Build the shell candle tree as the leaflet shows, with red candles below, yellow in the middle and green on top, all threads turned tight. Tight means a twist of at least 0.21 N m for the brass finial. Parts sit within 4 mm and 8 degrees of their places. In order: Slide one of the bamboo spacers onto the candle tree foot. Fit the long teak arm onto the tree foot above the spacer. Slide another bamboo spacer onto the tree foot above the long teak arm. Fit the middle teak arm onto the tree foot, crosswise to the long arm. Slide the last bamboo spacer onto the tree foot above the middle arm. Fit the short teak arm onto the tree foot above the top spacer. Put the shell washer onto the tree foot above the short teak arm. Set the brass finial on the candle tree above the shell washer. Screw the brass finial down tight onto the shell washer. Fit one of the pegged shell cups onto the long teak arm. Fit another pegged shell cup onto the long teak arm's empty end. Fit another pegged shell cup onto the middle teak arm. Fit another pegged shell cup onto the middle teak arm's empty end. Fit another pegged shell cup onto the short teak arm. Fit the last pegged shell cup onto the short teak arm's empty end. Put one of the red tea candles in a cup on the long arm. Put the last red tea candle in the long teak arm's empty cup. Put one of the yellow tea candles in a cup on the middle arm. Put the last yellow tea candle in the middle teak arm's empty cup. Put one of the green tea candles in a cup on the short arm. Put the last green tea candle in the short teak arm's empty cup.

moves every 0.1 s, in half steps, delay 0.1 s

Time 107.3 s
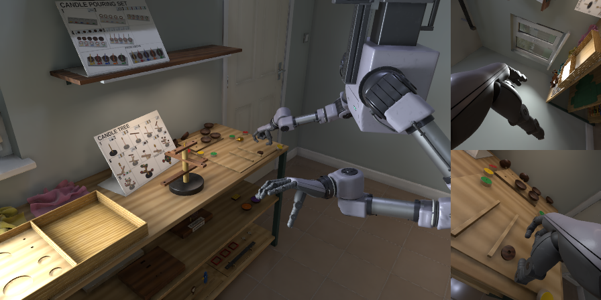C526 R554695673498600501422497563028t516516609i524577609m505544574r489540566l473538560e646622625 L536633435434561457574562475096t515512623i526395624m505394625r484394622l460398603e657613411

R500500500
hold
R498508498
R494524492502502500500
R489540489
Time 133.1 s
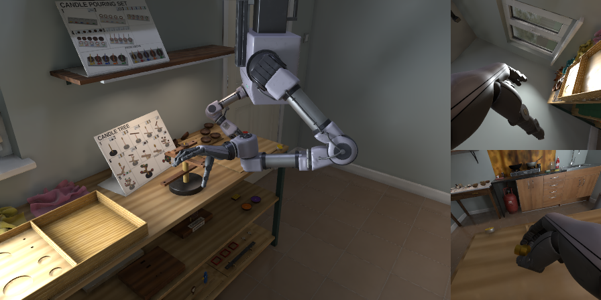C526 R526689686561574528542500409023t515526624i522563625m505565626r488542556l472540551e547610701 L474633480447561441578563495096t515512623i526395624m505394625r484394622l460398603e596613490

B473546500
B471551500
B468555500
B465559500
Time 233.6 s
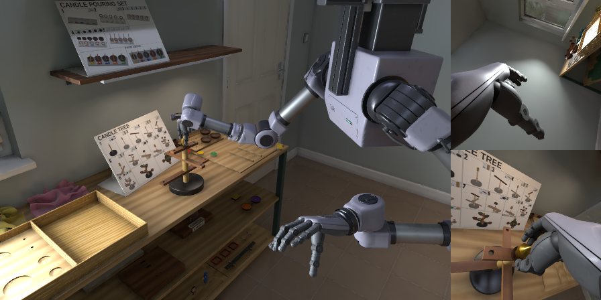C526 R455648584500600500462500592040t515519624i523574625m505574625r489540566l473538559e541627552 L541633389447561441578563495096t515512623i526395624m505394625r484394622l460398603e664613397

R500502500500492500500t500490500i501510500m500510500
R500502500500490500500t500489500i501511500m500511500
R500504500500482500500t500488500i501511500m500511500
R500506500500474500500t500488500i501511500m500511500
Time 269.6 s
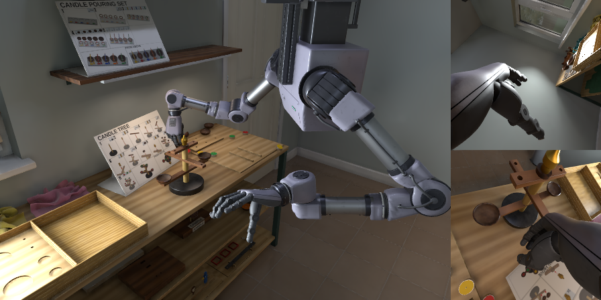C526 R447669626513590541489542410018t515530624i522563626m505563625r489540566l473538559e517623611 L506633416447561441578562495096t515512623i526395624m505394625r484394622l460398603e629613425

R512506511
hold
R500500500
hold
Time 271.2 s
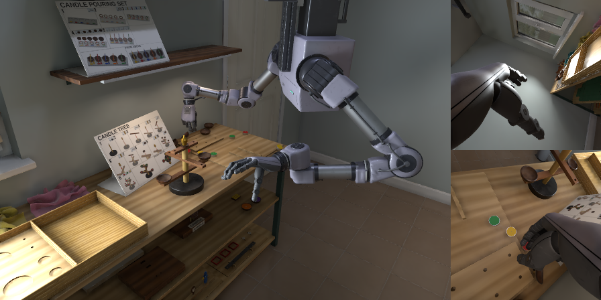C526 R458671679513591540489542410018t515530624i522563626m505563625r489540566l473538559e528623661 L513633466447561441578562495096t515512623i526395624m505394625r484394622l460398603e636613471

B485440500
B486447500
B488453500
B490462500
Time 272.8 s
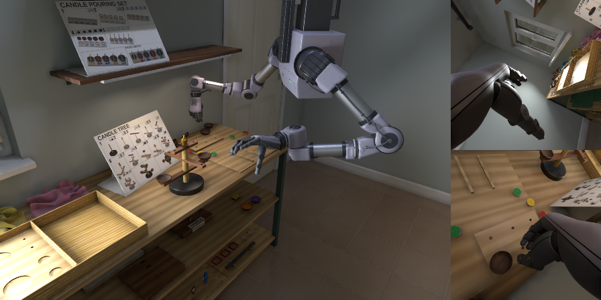C526 R463674716513591540489542410018t515530624i522563626m505563625r489540566l473538559e534623701 L518633503447561441578563495096t515512623i526395624m505394625r484394622l460398603e642613511

R498568498
R498562502
R499542504
R501522504
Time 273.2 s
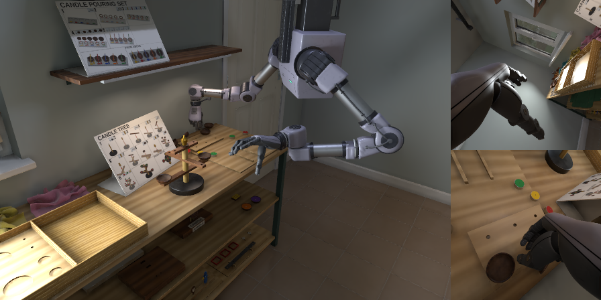C526 R463687716513591540489542410018t515530624i522563626m505563625r489540566l473538559e532626695 L519633503447561441578563495096t515512623i526395624m505394625r484394622l460398603e642613511

hold
hold
hold
hold
R509512506
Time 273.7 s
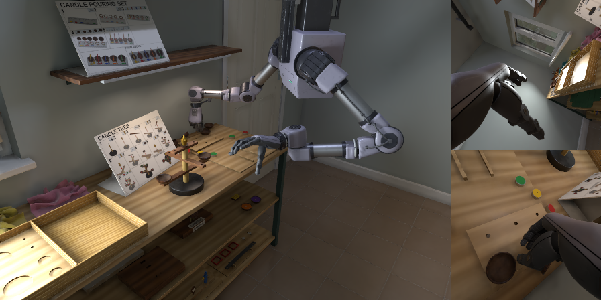C526 R463688716513591540489542410018t515530624i522563626m505563625r489540566l473538559e532626695 L518633503447561441578563495096t515512623i526395624m505394625r484394622l460398603e642613511

R518528512
R523542517
R519544518
R511538517
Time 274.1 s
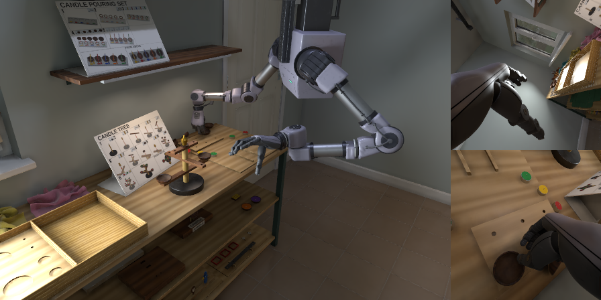C526 R467695719513591540489542410018t515530624i522563626m505563625r489540566l473538559e534626695 L519633503447561441578562495096t515512623i526395624m505394625r484394622l460398603e642613511

R505528513
R500516508
R500506502
Ri500501500
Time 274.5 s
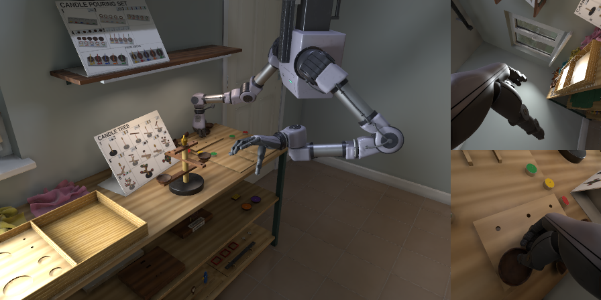C526 R468700721513591540489542410017t515530624i522563625m505563625r489540566l473538559e532626695 L518633503447561441578563495096t515512623i526395624m505394625r484394622l460398603e642613511

hold
Rt500502500i500498500m500499500
Rt500505500i500495500m500496500
Rt500505500
Rt500505500i500495500m500496500
Rt500505500i500495500m500496500
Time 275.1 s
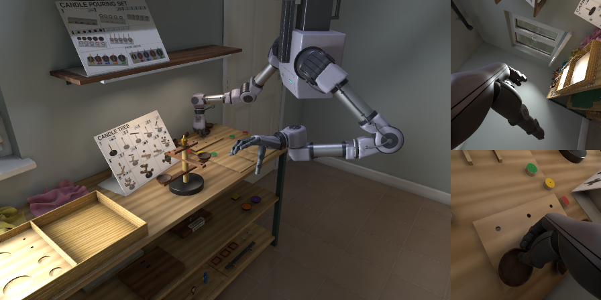C526 R468700721513591540489542410009t515535625i521558625m505559625r489540566l473538559e532626695 L519633503447561441578563495096t515512623i526395624m505394625r484394622l460398603e642613511

Rt500505500i500495500m500496500
Rt500505500i499495500m500496500
Ri500496500m500496500
Rt500500499i500499499m500496500
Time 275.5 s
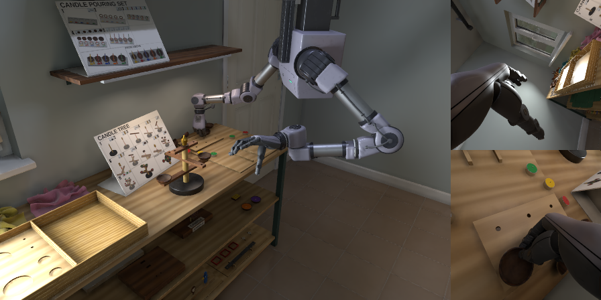C526 R468700721513591540489542410000t515539625i521554626m505554625r489540566l473538559e532626695 L518633503447561441578563495096t515512623i526395624m505394625r484394622l460398603e642613511

Rt501513495i499493497m500496498r500500499l500500499
Rt503526489i499488495m500492495r500500497l500500497
Rt505534483i499483492m500488492
R500498500r500500497
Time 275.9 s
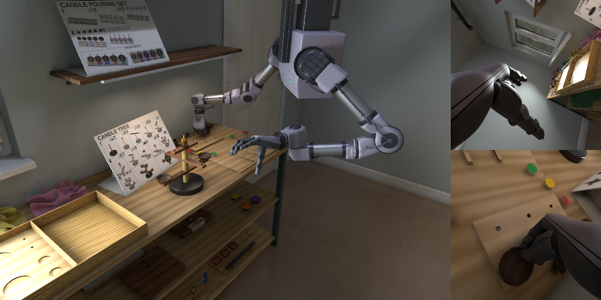C526 R468700721513591540489542410000t514542624i521553626m505553625r489540564l473538557e532626695 L518633503447561441578563495096t515512623i526395624m505394625r484394622l460398603e642613511

R500488500t505530485i498481492r500500497l500500498
R500478500l500500498
R500472500i498481491r500500497l500500498
R500472500r500501497l500501498
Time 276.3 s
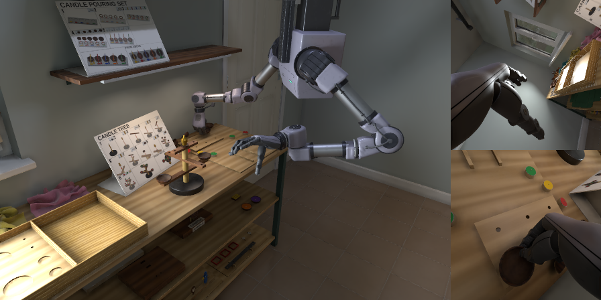C526 R468697721513591541489542410000t514542624i521553626m505552624r489540561l473538555e534626696 L518633503447561441578563495096t515512623i526395624m505394625r484394622l460398603e642613511

R500482500
Rr500501498l500501498
hold
hold
R497484487r500501499l500501499
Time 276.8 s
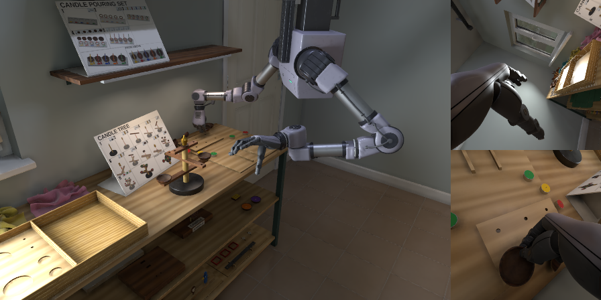C526 R468694721513591540489542410000t514542624i521553626m505552624r488541557l473539552e535626697 L518633503447561441578563495096t515512623i526395624m505394625r484394622l460398603e642613511

R492470470
R483462445500504500500
R476460421498508500500
R471462404496510499500
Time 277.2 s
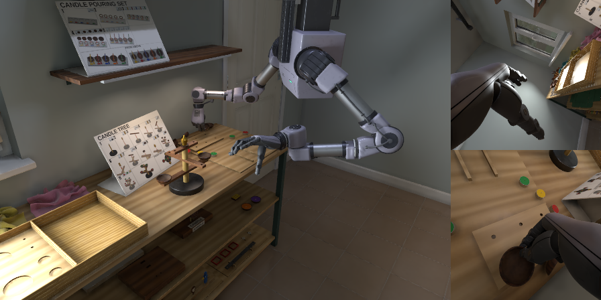C526 R466689715513590540488542410000t514542624i521553626m505552624r488542556l472540551e536627696 L519633503447561441578562495096t515512623i526395624m505394625r484394622l460398603e642613511

R468464399496512497500
R468468399498514498500
R468470399498514500500
R469472397496514499500
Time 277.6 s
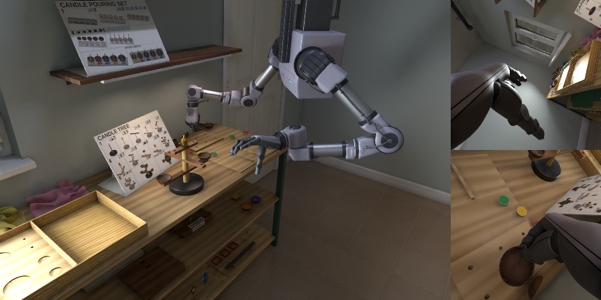C526 R460681694517591537480540411000t514542624i521553626m505552624r488542556l472540551e531631684 L518633503447561441578563495096t515512623i526395624m505394625r484394622l460398603e642613511

R469474397496512499500
R470474398496512499500
R470476400496512499500
R469476395496514499500
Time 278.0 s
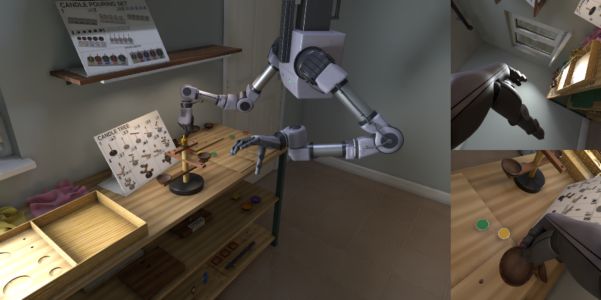C526 R453675671521592533472538412000t514542624i521553626m505552624r488542556l472540551e526632669 L518633503447561441578563495096t515512623i526395624m505394625r484394622l460398603e642613511

R469478397496514499500
R470478400498512502500
R470478400498512502500
R469478395496512501500
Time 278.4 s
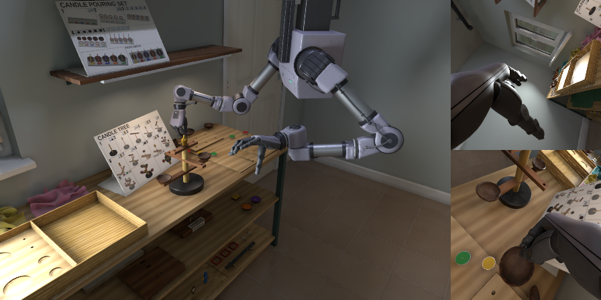C526 R447670649524593529463536414000t514542624i521553626m505552624r488542556l472540551e520629652 L518633503447561441578563495096t515512623i526395624m505394625r484394622l460398603e642613511

R469480397496512501500
R469480395498514502500
R469480395498514500500
R467480393496514501500
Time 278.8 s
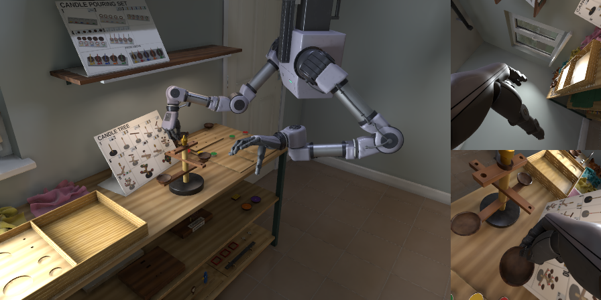C526 R440666627527593524455534418000t514542624i521553626m505552624r488542556l472540551e515622637 L518633503447561441578563495096t515512623i526395624m505394625r484394622l460398603e642613511

R469482397496512501500t506530485r500501499l500501499
R470486400498510502500
R472490408498508502500
R479494424
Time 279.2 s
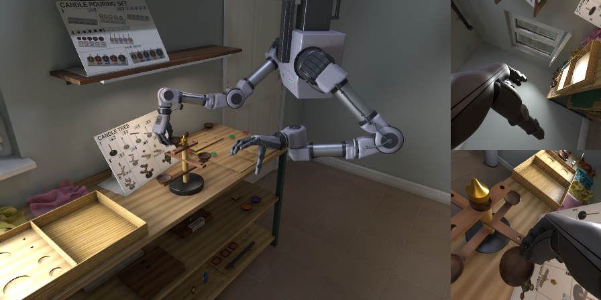C526 R434662604529594520447533421000t514542624i521553626m505552624r488543556l472540551e509611626 L519633503447561441578563495096t515512623i526395624m505394625r484394622l460398603e642613511

R486498452500502502500
R493500476
hold
R500502500
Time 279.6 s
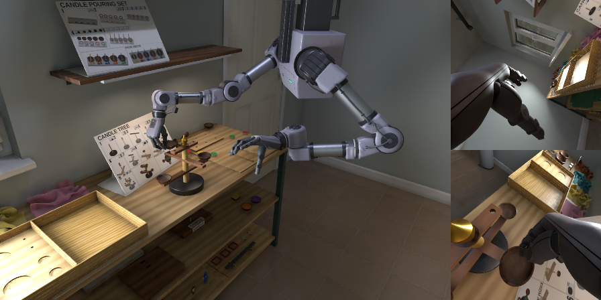C526 R430661592529594519446532422000t515542624i521553626m505552624r488543555l472541550e505602621 L518633503447561441578563495096t515512623i526395624m505394625r484394622l460398603e642613511

hold
R500502500
R498512502498500502500
R498522502
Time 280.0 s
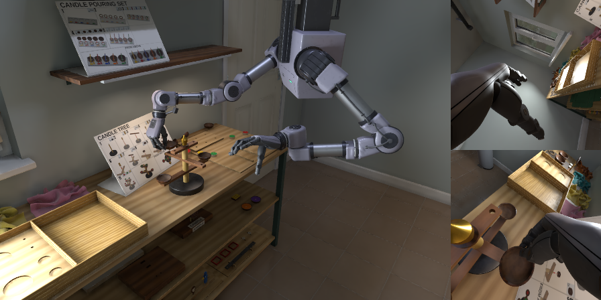C526 R430662592528594518445532422000t515542624i521553626m505552624r488543555l472541550e505603621 L518633503447561441578563495096t515512623i526395624m505394625r484394622l460398603e642613511

R498522502
R498516502
R500512502t507529485i498480490m500489494
R502512500
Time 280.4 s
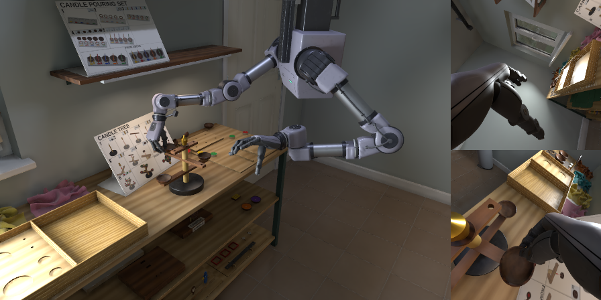C526 R430666592528594517445531422000t515542624i521553626m505552624r488543555l472541550e505602621 L518633503447561441578563495096t515512623i526395624m505394625r484394622l460398603e642613511

hold
hold
hold
hold
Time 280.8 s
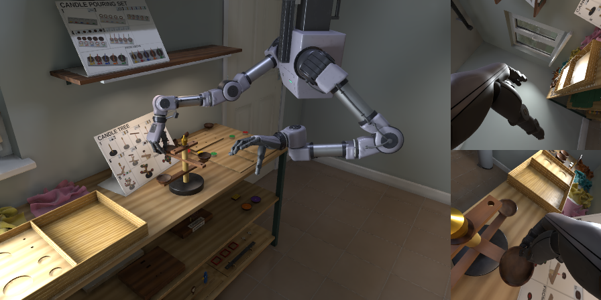C526 R430667592528594517445530422000t515542624i521553626m505552624r488543555l472541550e505602622 L518633503447561441578563495096t515512623i526395624m505394625r484394622l460398603e642613511

hold
R500500498
hold
hold
hold
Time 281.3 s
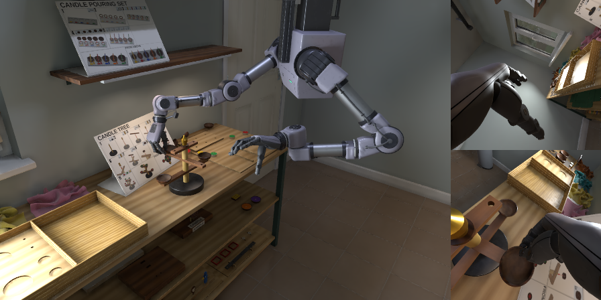C526 R430667592528594517445530422000t515542624i521553626m505552624r488543555l472541550e505602622 L518633503447561441578563495096t515512623i526395624m505394625r484394622l460398603e642613511

Rt503516494i499490496m500494497
Rt499500500i500499500m500499500
Rt500499500i500501500m500501500
hold
Rt501500499i500501499m500501499
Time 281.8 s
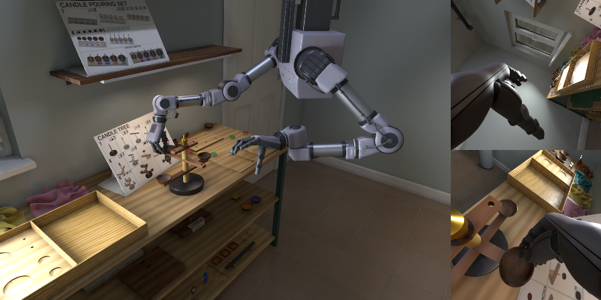C526 R430667592528594517445530422000t514539625i521554626m505554625r488543555l472541550e505602621 L518633503447561441578563495096t515512623i526395624m505394625r484394622l460398603e642613511

Ri500501500m500501500
Rt500496500i501505500m500505500r500500501
Rt500492500i501509500m500508501r500498505l500499504
Rt500492500i501507499r500497506l501497505
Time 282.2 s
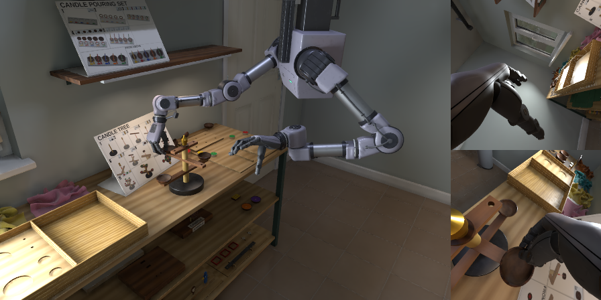C526 R430667592528594517445530422005t515537624i521557626m505557624r488543556l472541551e505602621 L518633503447561441578563495096t515512623i526395624m505394625r484394622l460398603e642613511

Rt500495500r500497507l500499505
Rt500499500i500501500r500499506l500499504
Rl500499504
hold
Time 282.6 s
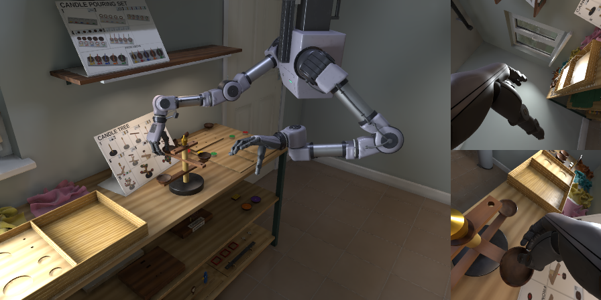C526 R430667592528594517445530422016t515531624i522563625m505562625r489540564l473539557e505602621 L518633503447561441578563495096t515512623i526395624m505394625r484394622l460398603e642613511

hold
R495482497t500499500m500501500r500500501l500500501
R491464496
R496456507
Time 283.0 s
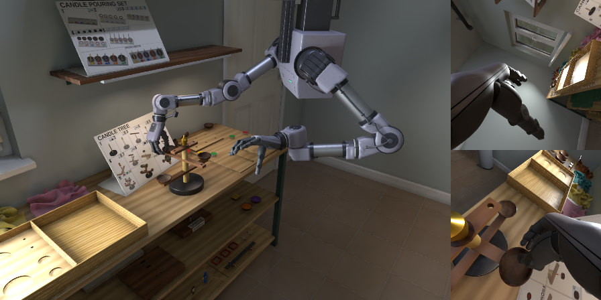C526 R429665592528594517445530422017t515531624i522563625m505563625r489540566l473537559e505602621 L519633503447561441578562495096t515512623i526395624m505394625r484394622l460398603e642613511

R514462530
R537480559502500500500
R552496583505498503500
R557510590507498504500
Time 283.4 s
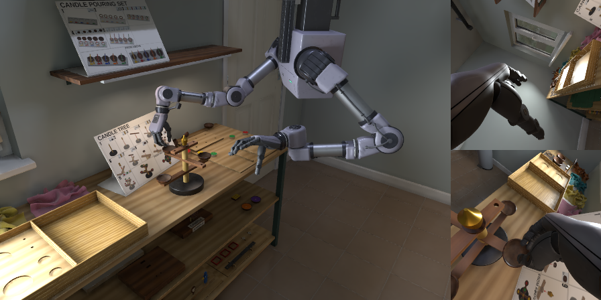C526 R434658600526595518445530422017t515531624i522563625m505563625r489540566l473538560e509609622 L518633503447561441578562495096t515512623i526395624m505394625r484394622l460398603e642613511

R554514593507498504500i500501500
R551516597507496504500
R548518594509496504500
R545520597509498504500
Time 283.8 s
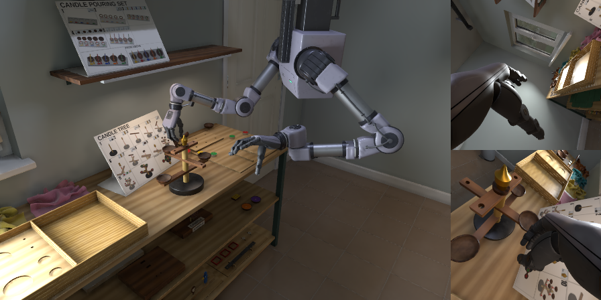C526 R445661620522595523445531423018t515531624i522564625m505563625r489540566l473538560e521624629 L518633503447561441578562495096t515512623i526395624m505394625r484394622l460398603e642613511

R544520599509498504500
R541520598509496504500
R539522598509496504500
R536522600509498506500
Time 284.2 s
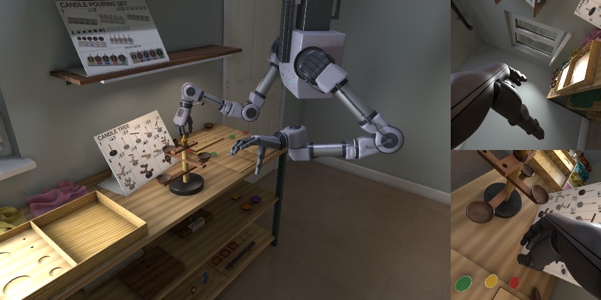C526 R454665642517594530445534424018t515531624i522564625m505563625r489540566l473538560e530634640 L518633503447561441578562495096t515512623i526395624m505394625r484394622l460398603e642613511

R534520599507498506500
R532522601507498506500
R530522602509498506500
R526524600509496506500
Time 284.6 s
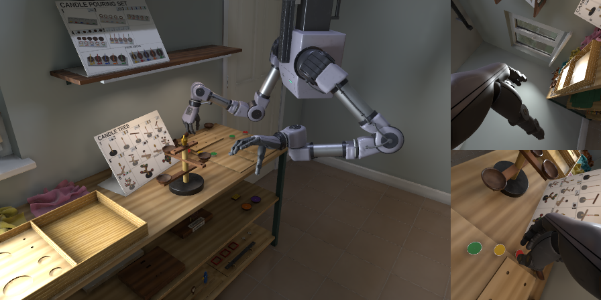C526 R461670663513593535445536425018t515531624i522564625m505563625r489540566l473538560e540640658 L518633503447561441578562495096t515512623i526395624m505394625r484394622l460398603e642613511

R526524601507496506500
R522522601507498506500
R520524600507498508500
R518526600507498508500
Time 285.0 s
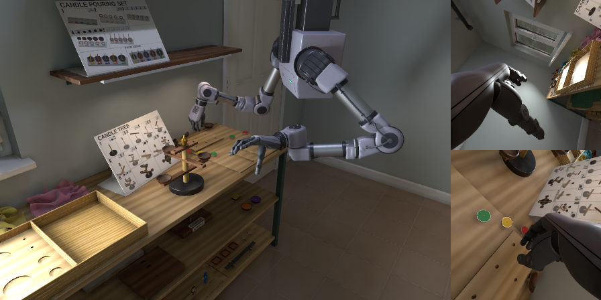C526 R466674685508591541445538426018t515531624i522564625m505563625r489540566l473538560e549639680 L518633503447561441578562495096t515512623i526395624m505394625r484394622l460398603e642613511

R517526604509498506500
R513524603509498506500
R511524602507496508500
R509524602507496508500
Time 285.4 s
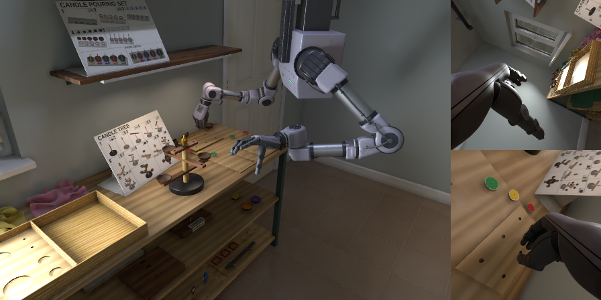C526 R469680708503589546445540427018t515531624i522564625m505563625r489540566l473538560e557632700 L518633503447561441578563495096t515512623i526395624m505394625r484394622l460398603e642613511

R505526603507498508500
R502528605509498508500
R499526600507496508500
R498526598505496505500
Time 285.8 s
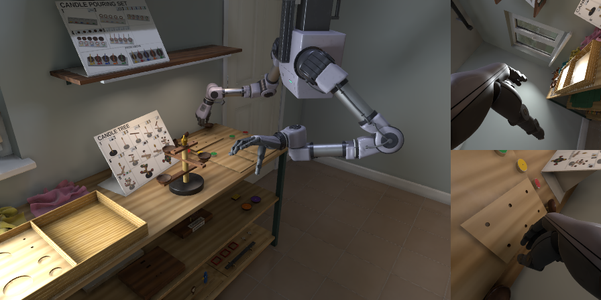C526 R469686730497586551444541428018t515531624i522564625m505563625r489540566l473538560e561624713 L518633503447561441578563495096t515512623i526395624m505394625r484394622l460398603e642613511

R493524591505498505500
R494520568
R496516546
R497508522
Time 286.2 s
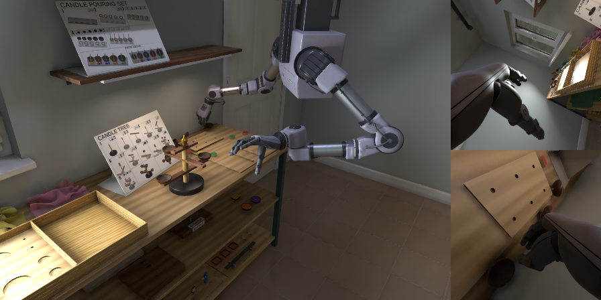C526 R468690748494585553444541428018t515531624i522564625m505563625r489540566l473538560e557620716 L518633503447561441578563495096t515512623i526395624m505394625r484394622l460398603e642613511

hold
hold
hold
R505516505
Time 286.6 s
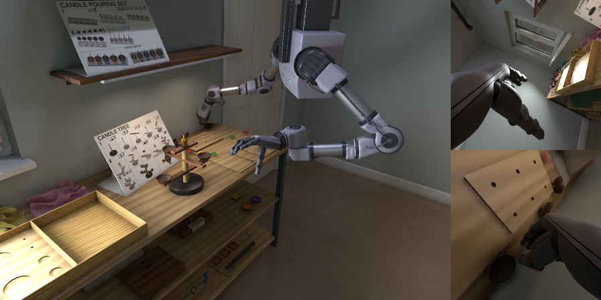C526 R468691749494585553444541428018t515531624i522564625m505563625r489540566l473538560e555619716 L519633503447561441578563495096t515512623i526395624m505394625r484394622l460398603e642613511

R510532512
R510544519
R506546522
R502538521
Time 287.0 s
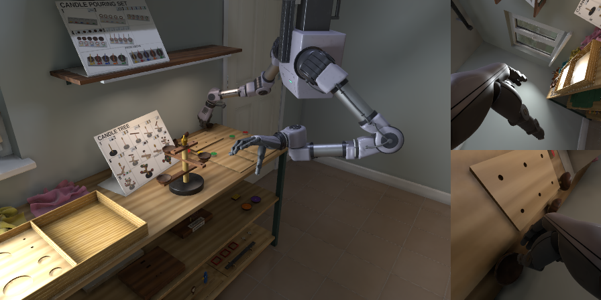C526 R470698752494585553444541428018t515531624i522564625m505563625r489540566l473538560e554621714 L519633503447561441578562495096t515512623i526395624m505394625r484394622l460398603e642613511

R499526514
R500514510
hold
hold
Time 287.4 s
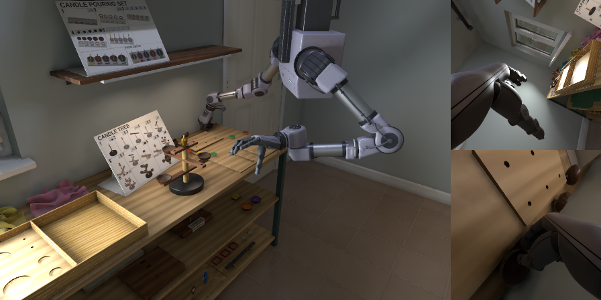C526 R470703755494585553444541428018t515531624i522564625m505563625r489540566l473538560e549622711 L518633503447561441578563495096t515512623i526395624m505394625r484394622l460398603e642613511

hold
Rt500502500i500497500m500496500
Rt500504500i500495500m500495500
Rm500495500
Rt500504500i500495500m500495500
